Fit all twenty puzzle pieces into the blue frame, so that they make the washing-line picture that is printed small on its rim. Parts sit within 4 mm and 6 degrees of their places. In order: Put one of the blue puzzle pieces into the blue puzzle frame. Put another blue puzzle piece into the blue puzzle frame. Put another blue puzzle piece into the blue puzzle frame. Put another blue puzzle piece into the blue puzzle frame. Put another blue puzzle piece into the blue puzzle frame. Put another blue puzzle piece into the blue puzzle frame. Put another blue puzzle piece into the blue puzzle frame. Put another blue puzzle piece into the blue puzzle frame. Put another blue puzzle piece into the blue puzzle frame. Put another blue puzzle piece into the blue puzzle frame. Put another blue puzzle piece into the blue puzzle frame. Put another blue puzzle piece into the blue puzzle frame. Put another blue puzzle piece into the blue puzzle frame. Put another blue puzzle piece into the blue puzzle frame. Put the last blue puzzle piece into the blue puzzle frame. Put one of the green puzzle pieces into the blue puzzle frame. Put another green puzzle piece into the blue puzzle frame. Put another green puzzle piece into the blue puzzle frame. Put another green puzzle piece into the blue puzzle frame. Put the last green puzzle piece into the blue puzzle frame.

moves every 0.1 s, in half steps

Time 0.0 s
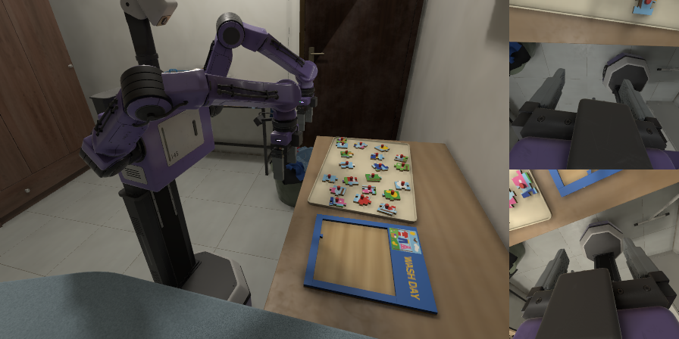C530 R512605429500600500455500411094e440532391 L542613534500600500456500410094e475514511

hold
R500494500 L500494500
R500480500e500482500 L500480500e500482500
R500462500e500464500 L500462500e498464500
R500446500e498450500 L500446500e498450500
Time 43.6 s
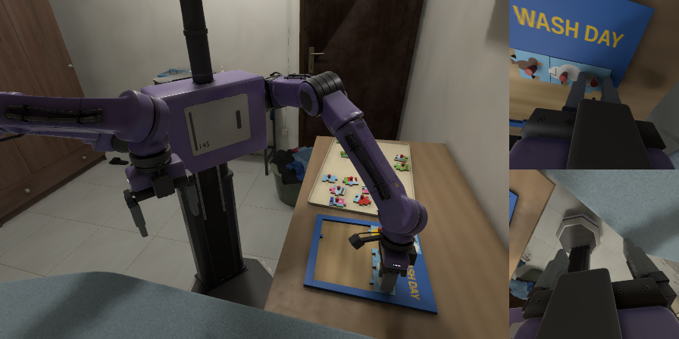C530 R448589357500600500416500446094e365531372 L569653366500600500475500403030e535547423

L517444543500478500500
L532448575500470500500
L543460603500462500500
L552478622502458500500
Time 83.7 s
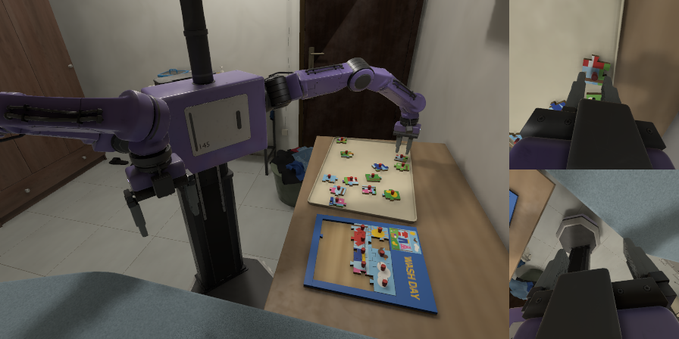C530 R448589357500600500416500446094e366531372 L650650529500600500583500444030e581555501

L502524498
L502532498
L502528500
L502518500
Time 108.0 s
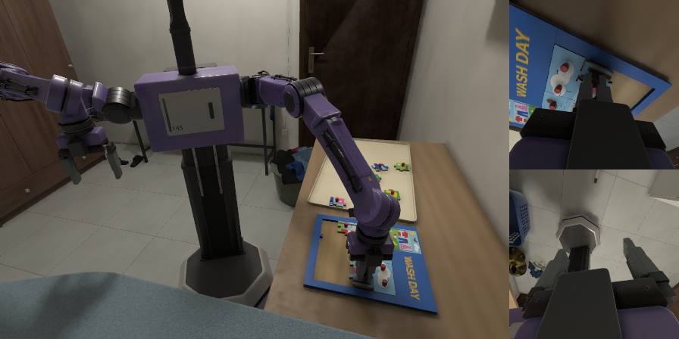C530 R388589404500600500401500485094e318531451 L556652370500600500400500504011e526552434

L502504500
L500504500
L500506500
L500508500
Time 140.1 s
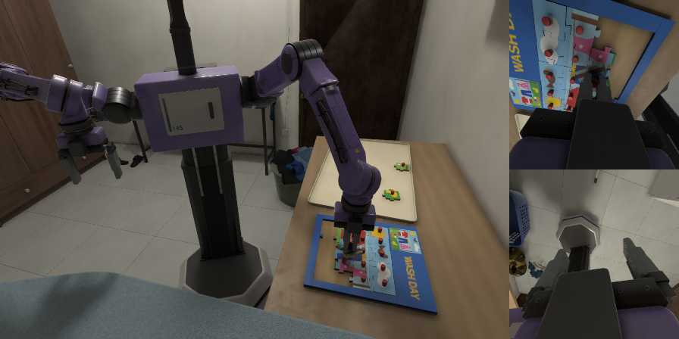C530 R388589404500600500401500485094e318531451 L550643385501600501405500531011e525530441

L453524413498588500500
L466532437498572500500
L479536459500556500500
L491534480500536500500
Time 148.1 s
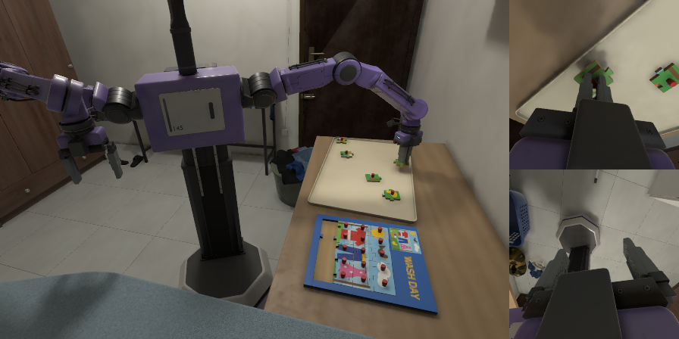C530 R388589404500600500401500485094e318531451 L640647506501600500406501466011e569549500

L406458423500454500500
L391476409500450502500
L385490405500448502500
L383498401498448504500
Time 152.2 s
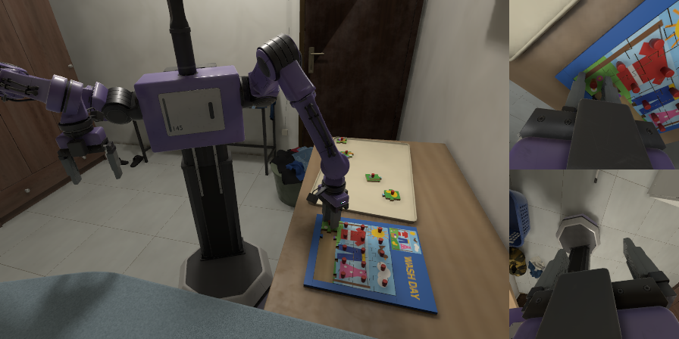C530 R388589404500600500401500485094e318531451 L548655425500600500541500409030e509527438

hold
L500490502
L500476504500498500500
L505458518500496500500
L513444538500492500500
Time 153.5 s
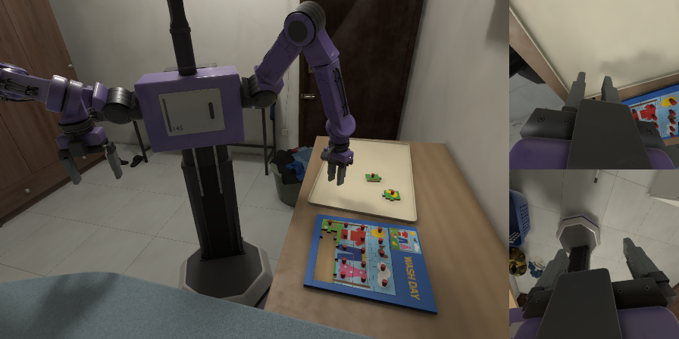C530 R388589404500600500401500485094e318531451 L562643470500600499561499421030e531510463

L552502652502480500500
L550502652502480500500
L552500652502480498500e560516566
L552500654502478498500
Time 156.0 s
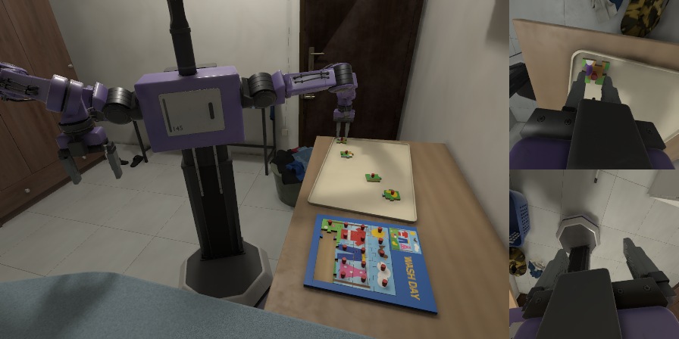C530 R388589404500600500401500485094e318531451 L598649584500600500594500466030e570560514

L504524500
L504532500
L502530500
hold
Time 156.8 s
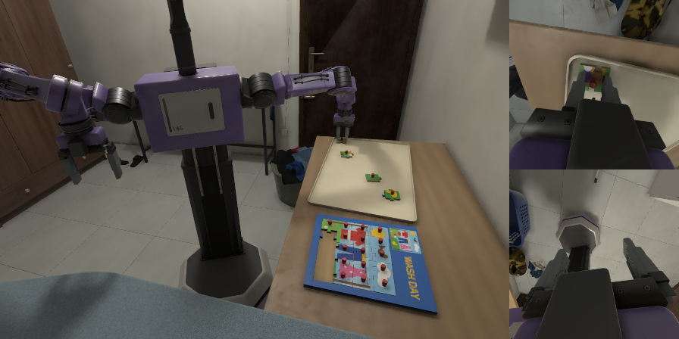C530 R388589404500600500401500485094e318531451 L599655585500600500594500466025e569563515

hold
hold
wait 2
L500486498500504500500
L498470492500510500500
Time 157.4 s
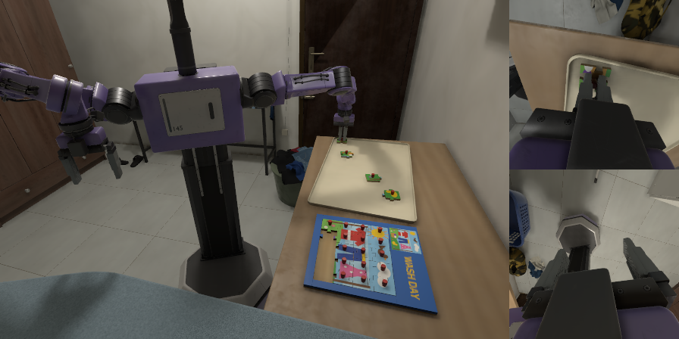C530 R388589404500600500401500485094e318531451 L599655584500600500594500465011e569563515

L495450474500520500500
L489442452500532500500
L482446415500546500500
L475460383500560500500
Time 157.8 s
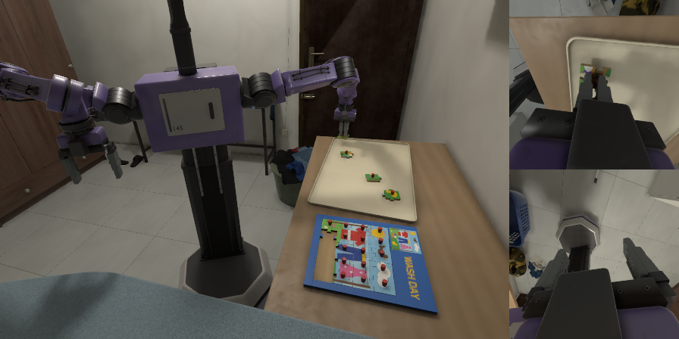C530 R388589404500600500401500485094e318531451 L598645577501600501586499449011e570552507

L470478361500568502500
L466490355500570502500
L464498353500570502500
L462500353498570502500
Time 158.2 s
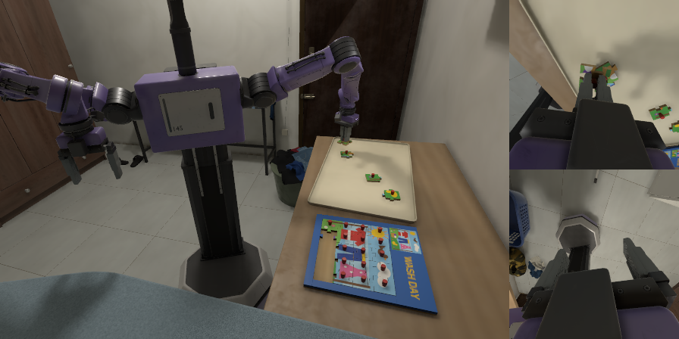C530 R388589404500600500401500485094e318531451 L592643551502600501557500418011e565535491

L460500355498570502500
L460500355500570502500
L458502355500570502500
L458502357500570502500
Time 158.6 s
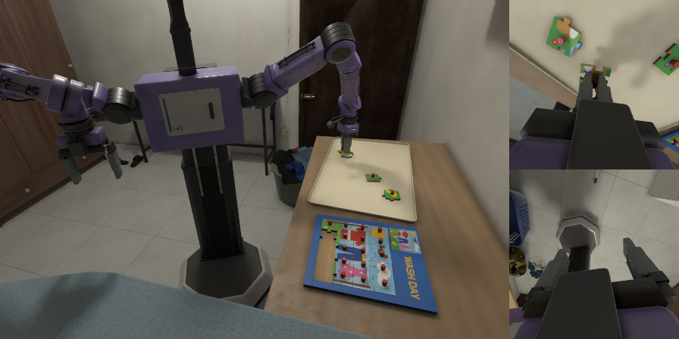C530 R388589404500600500401500485094e318531451 L586643525501600501516500401011e556525478

L456500359500570502500e440460438
L454500359500570502500e436466438
L452500361500570502500e434470442
L452500361498570502500e431474448
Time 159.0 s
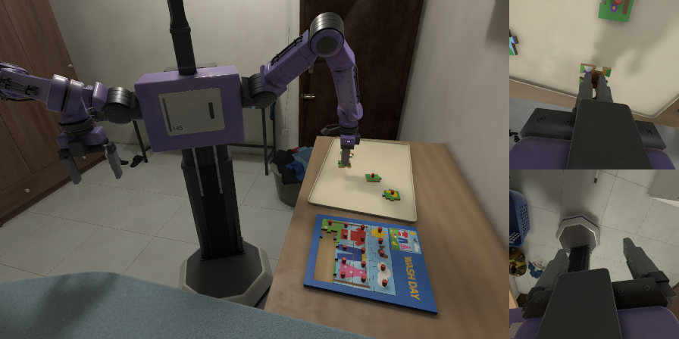C530 R388589404500600500401500485094e318531451 L578643499501600501472501404011e544518466

L450498360498568500500e431478452
L450500360498568500500e429482452
L448500360500568500500
L446500362500570502500
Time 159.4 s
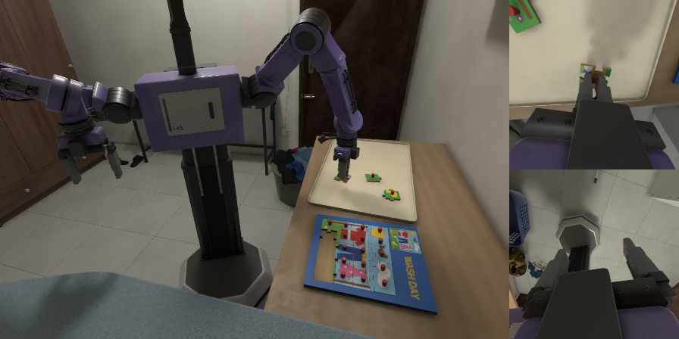C530 R388589404500600500401500485094e318531451 L569643473501600501434501425011e531515456

L446500362500570502500
L444500362498568502500e423504458
L444500364498568500500e423510460
L442500364498568500500e425514464
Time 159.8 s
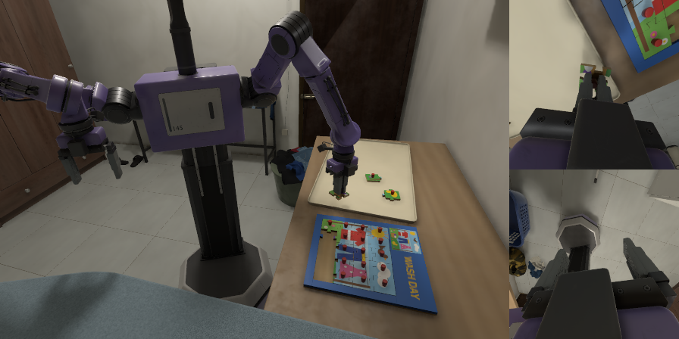C530 R388589404500600500401500485094e318531451 L560643448501600501408501460011e517516448

L440500364498570500500e431518468
L440504366500568502500
L445512380500566502500
L453522397500562502500
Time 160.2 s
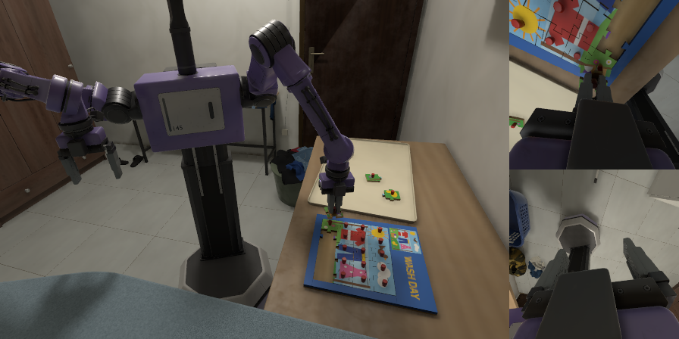C530 R388589404500600500401500485094e318531451 L549644424501600501400501503011e505520442

L464532423498552500500
L475538449498542500500
L489534474498526500500
L496526488498514500500
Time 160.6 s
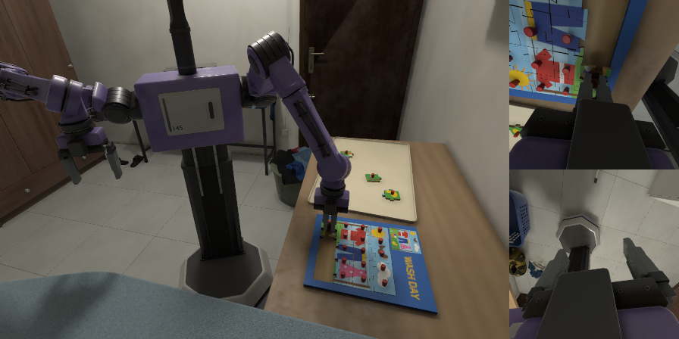C530 R388589404500600500401500485094e318531451 L544650413501600500405500531011e504525438

L500514498
hold
L502500500500500500500
hold
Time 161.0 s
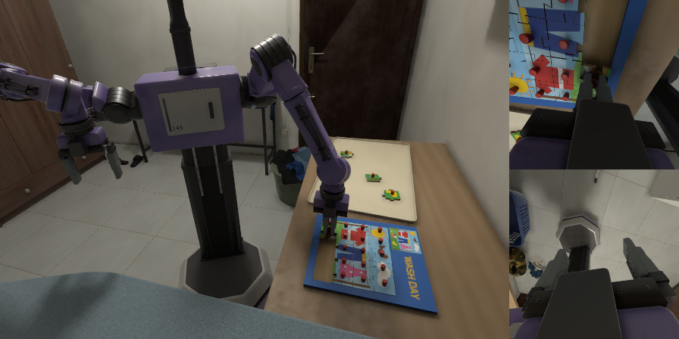C530 R388589404500600500401500485094e318531451 L544652413500600500406501533011e505526437

hold
L500502502e494504498
L498504502
L498506502
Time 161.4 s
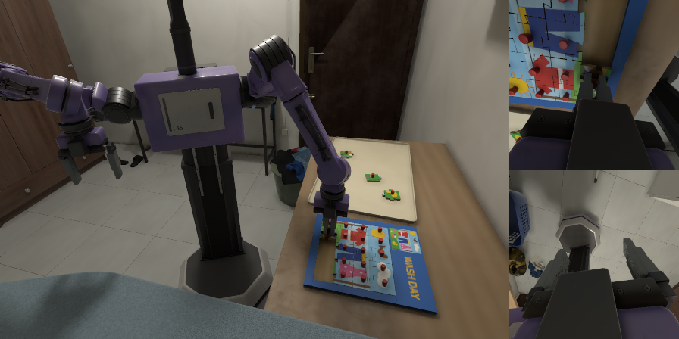C530 R388589404500600500401500485094e318531451 L544652413500600500406500533011e505527437

L498508500
L500514500
L500516500
L500512500
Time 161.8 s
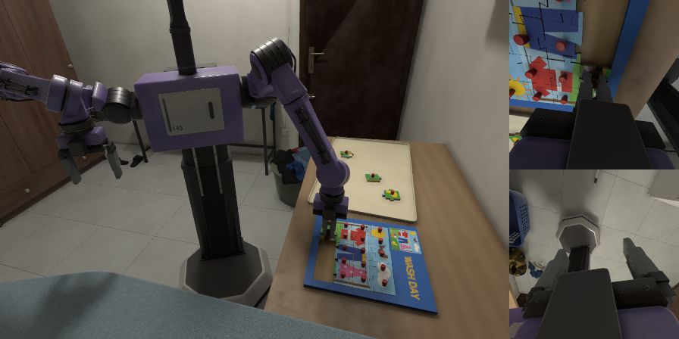C530 R388589404500600500401500485094e318531451 L544655413500600500406500533011e505529436

hold
hold
L500500502500500500519
hold
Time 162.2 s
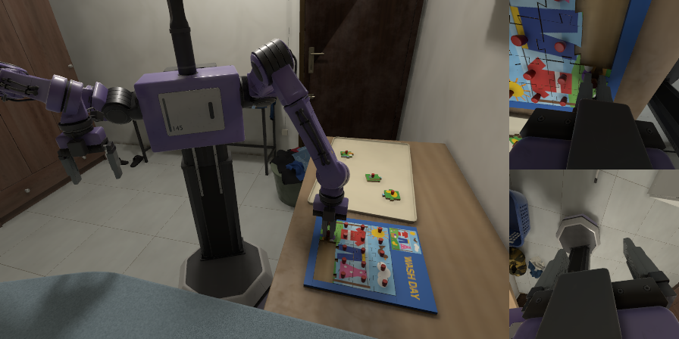C530 R388589404500600500401500485094e318531451 L544655413501600500406500533022e506529436

hold
L500500500
L500498500
L502486502
L504470506500496500500
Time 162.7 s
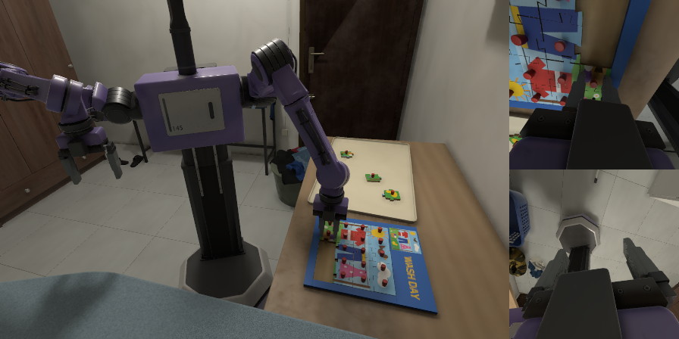C530 R388589404500600500401500485094e318531451 L544655413500600500406500533030e505528436

L509452524500492500500
L519442547500488500500
L532448583500482500500e515446538
L545462611500476500500e535450543
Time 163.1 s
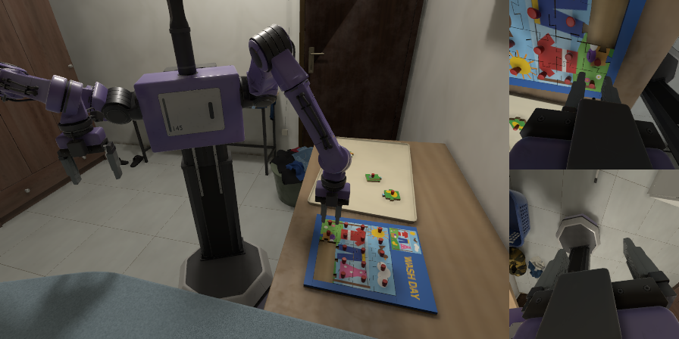C530 R388589404500600500401500485094e318531451 L547645420501600500404501526030e506520442

L552480632500474500500e557458546
L554492638500474500500e575466548
L554500640500474500500e585474552
L554502640502472500500
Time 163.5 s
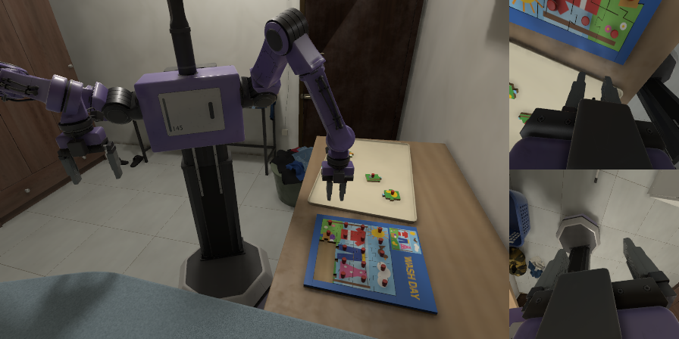C530 R388589404500600500401500485094e318531451 L556643445501600499401501510030e518513451

L554500640502472500500
L554500640502472500500
L554500642502474500500
L556500642502474500500e572500570
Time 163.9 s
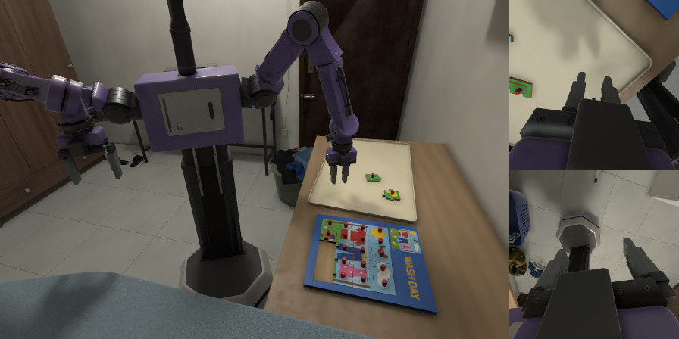C530 R388589404500600500401500485094e318531451 L565643470500600499400500492030e534510465

L556500640502474500500e564506568
L556500640502472498500e558510566
L556500640502472498500e554516564
L558500642502472498500e550522559
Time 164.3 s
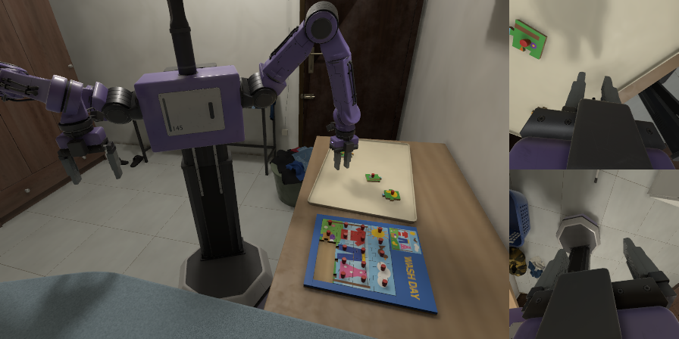C530 R388589404500600500401500485094e318531451 L574643496500600500403500476030e545511478

L558500642500474498500e548528555
L556500642502474500500e549538541
L558498640502474498500e549546535
L556500638502472500500e551558528
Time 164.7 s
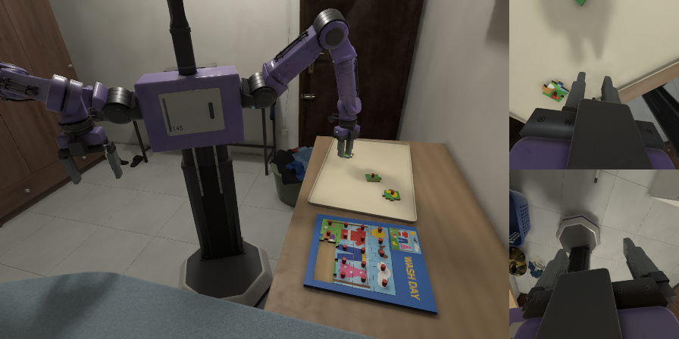C530 R388588404500600500401500485094e318531451 L584643521500600500408500460030e554518487

L550506626500474498500e551564530
L543514611502476498500
L534522585502480498500
L524528561502484498500
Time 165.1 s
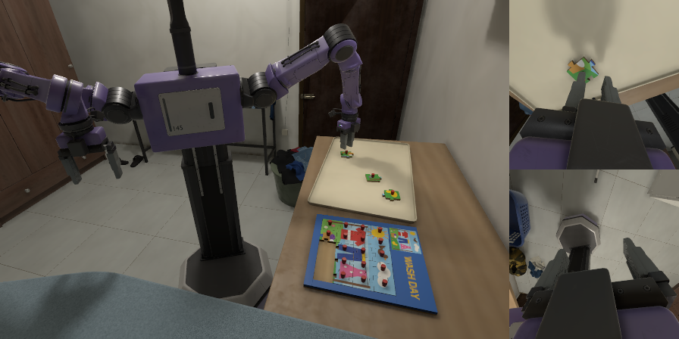C530 R388589404500600500401500485094e318531451 L592645542500600500416500446030e562529493

L515526532500490498500
L508522514500494500500
hold
hold
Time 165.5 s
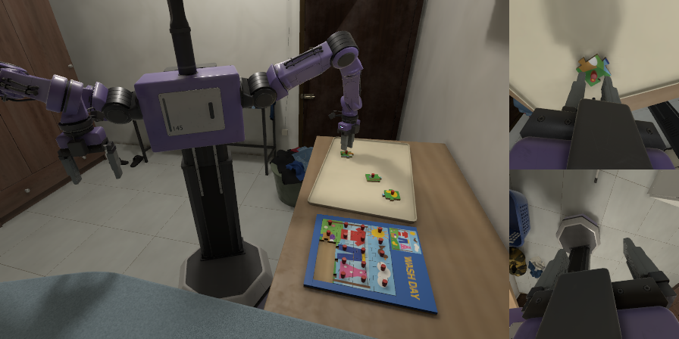C530 R388589404500600500401500485094e318531451 L594649547500600500419500442030e565534497

hold
L500500500
hold
L500504500
L502514498e504512496
L502526496e508522494
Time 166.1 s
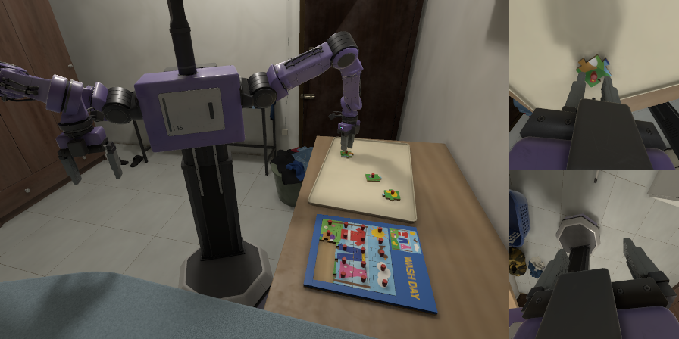C530 R388589404500600500401500485094e318531451 L594650547500600500419500442030e565534497

L502532498e510528496
L502528500
L500518500
hold
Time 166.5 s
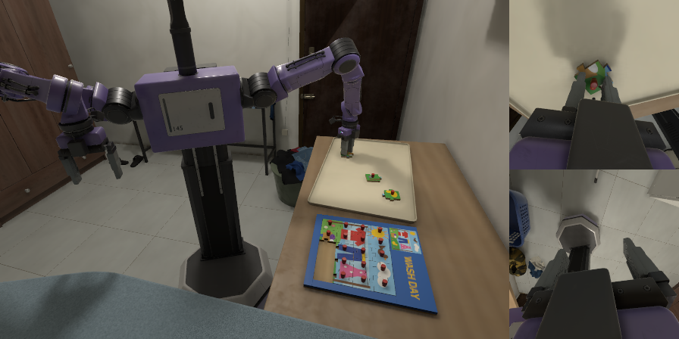C530 R388589404500600500401500485094e318531451 L594655547500600500419500442030e567538497

L500500500500500498500
L500500500500500498470
hold
L500500500
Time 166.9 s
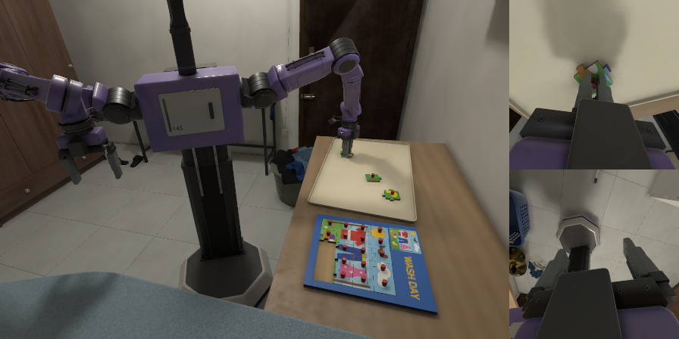C530 R388589404500600500401500485094e318531451 L594655546501600500419500442011e567538497

hold
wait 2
L498486498500498500500
L496470494500494500500
L491450476500488500500
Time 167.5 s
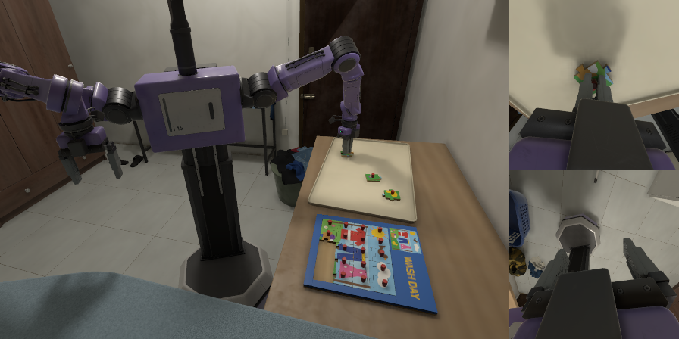C530 R388589404500600500401500485094e318531451 L594653546501600500419501441011e566537496

L481440453500482502500
L468446417500476502500
L455460389500470502500
L448478368500466500500
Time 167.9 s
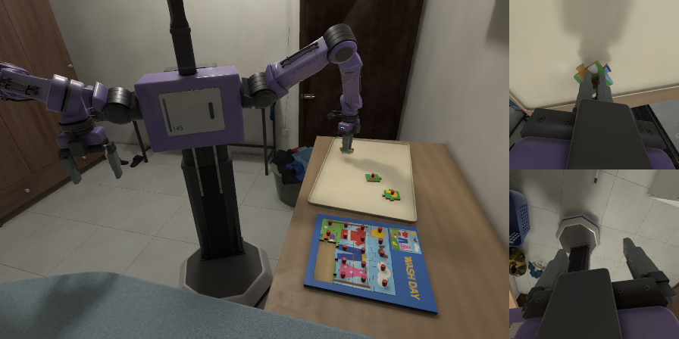C530 R388589404500600500401500485094e318531451 L589644533501600500429501430011e559526486

L446492362498464500500e442456420
L444498360498462502500
L444502360498462502500
L444500360498462502500
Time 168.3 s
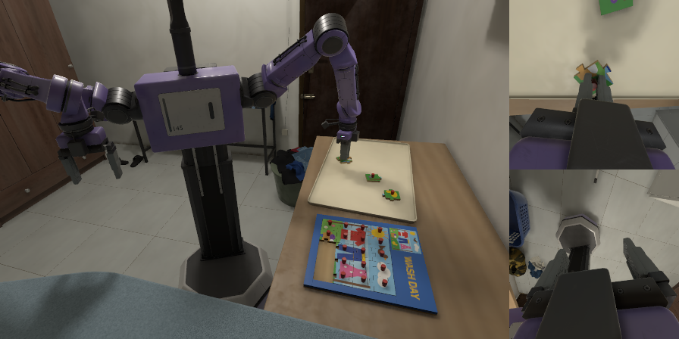C530 R388589404500600500401500485094e318531451 L580643508501600500447501415011e548519471

L444500360500464502500
L444500360498464502500e422486428
L446502360498464500500
L444502358498464500500
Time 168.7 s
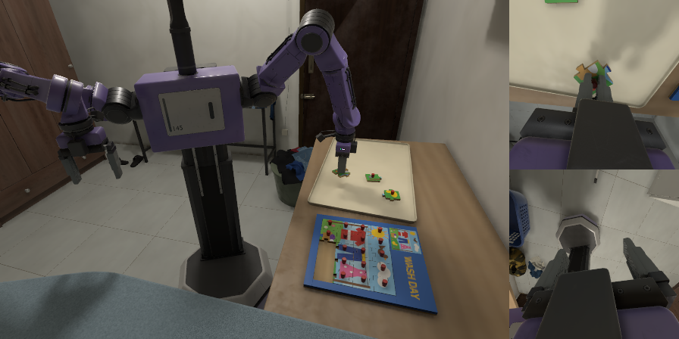C530 R388589404500600500401500485094e318531451 L570643483501600500468501405011e534516458

L446500358498464500500
L444500360498462502500e402510441
L444500360498462502500e400516445
L444500358498462502500e399522451
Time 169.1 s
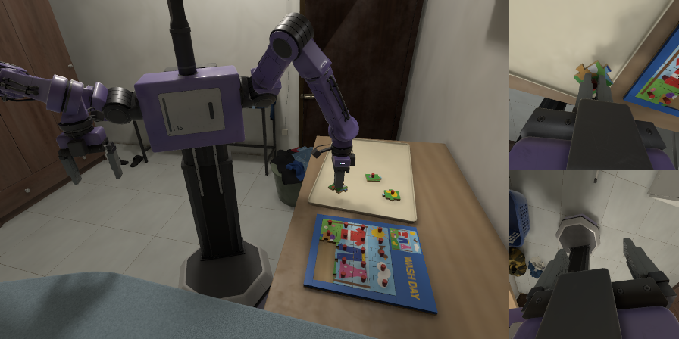C530 R388589404500600500401500485094e318531451 L561643457501600500491501400011e517517447

L446500356498464500500e405524461
L446500356498464500500e411526469
L444500358498464502500
L444502358498462502500e450522485
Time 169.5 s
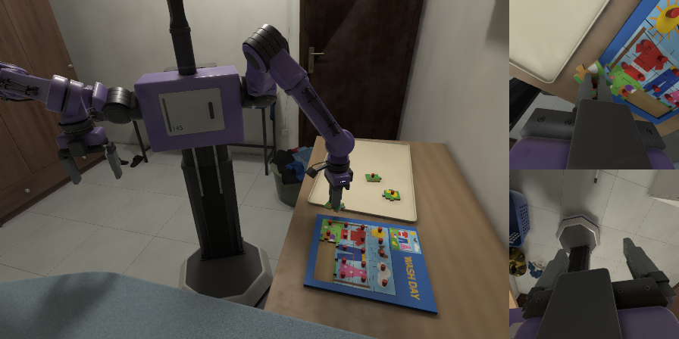C530 R388589404500600500401500485094e318531451 L551643432501600501514500401011e500522440

L446504360498464502500e472520487
L452514373498464500500e490522488
L459522391498466500500e500528484
L470532419498472500500e511532482
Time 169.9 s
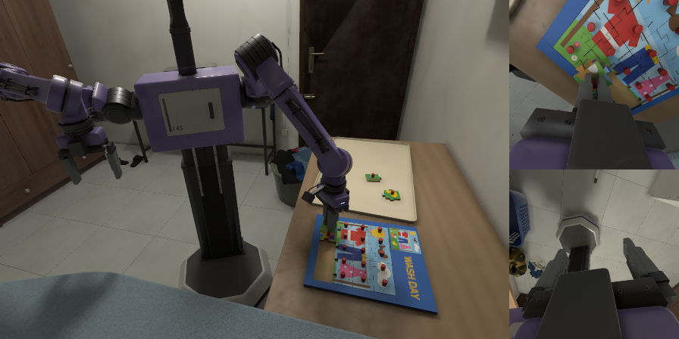C530 R388589404500600500401500485094e318531451 L543645409501600501536500407011e496527437

L480538445498478500500e511532482
L489536472498486500500e508528484
L494526488498492500500
L500512496
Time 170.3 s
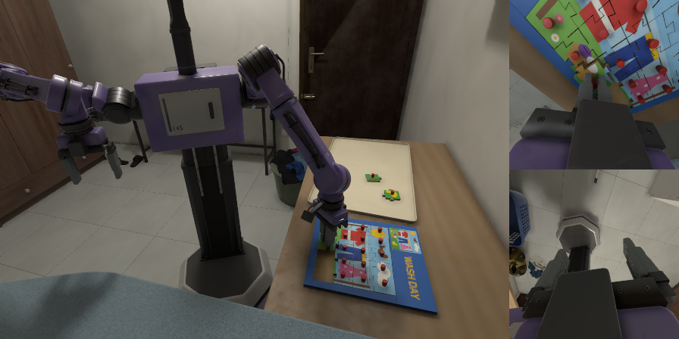C530 R388589404500600500401500485094e318531451 L540651401501600500545500411011e497532434

hold
hold
hold
L502502500500498500500
L502504498
